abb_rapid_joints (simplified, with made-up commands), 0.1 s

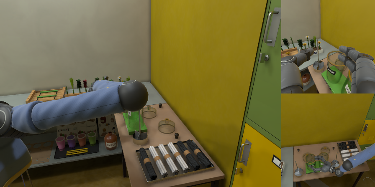R joints -37 110 33 138 -19 -58 -148, 774 -381 1073, 98 -5 -20, -5 -100 0, 77, tips 0 -57 177, 15 43 178, -15 43 178. Torso joints 532. Base. Camera -431 -1077 1603, 84 36 -39, 39 -92 -2
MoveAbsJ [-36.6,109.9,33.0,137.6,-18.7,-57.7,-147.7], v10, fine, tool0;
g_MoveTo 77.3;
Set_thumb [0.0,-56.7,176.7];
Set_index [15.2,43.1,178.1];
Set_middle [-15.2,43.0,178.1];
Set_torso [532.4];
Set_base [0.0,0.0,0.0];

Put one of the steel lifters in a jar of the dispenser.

MoveAbsJ [-44.4,117.2,34.0,134.4,-6.6,-65.4,-151.8], v400, fine, tool0;
g_MoveTo 57.7;
Set_thumb [0.0,-46.1,176.7];
Set_index [15.2,31.0,178.1];
Set_middle [-15.2,31.0,178.1];
Set_base [0.0,-0.1,0.0];
